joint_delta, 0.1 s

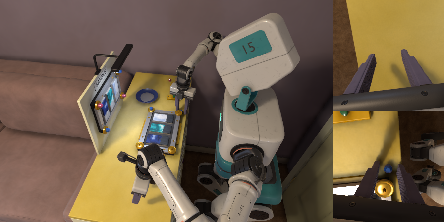R joints 125 53 -115 128 -71 81 -8, 342 -209 15, 0 0 -100, -97 23 0, 38. L joints 127 71 -107 117 -82 91 -134, 429 334 83, 24 1 -97, 4 -100 0, 56. Torso joints 219. Base. Camera 241 694 884, 15 -71 -69, -98 -20 0

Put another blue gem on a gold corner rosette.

R500500500500500500500462 B500500500
